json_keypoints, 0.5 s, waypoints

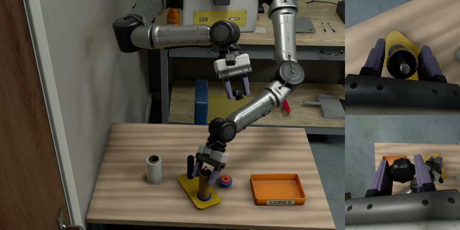R 654 -23 1335, 53 20 -82, 10 -98 -17, 38. L 616 -103 972, 47 -38 -80, -62 -78 0, 53. Base. Camera 1683 -249 2004, -81 3 -58, 4 100 -1
{"right": {"points": [590.2, -46.2, 1433.5, 651.0, 5.6, 1339.4, 657.0, -50.8, 1329.8]}, "left": {"points": [559.5, -57.5, 1067.7, 593.6, -131.6, 972.3, 639.0, -74.1, 972.1]}, "base": [0.0, 0.0, 0.000]}

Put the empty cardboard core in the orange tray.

{"right": {"points": [590.2, -46.3, 1433.5, 651.2, 2.6, 1338.9, 656.6, -47.9, 1330.3]}, "left": {"points": [558.8, -57.8, 1067.5, 595.3, -129.2, 972.1, 636.6, -76.2, 971.9]}, "base": [-0.5, 0.0, 0.000]}
